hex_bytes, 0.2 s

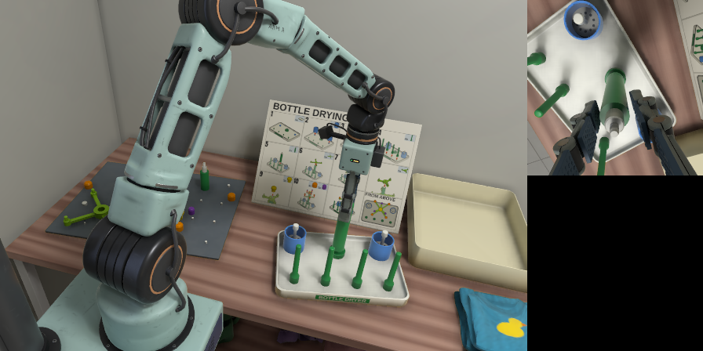R 223 580 727, 1 100 -1, 35 1 94, 39. Base. Camera 747, 3 57 82, 100 -5 0

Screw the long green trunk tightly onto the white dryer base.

8017FE8097E88012C0B85800800800
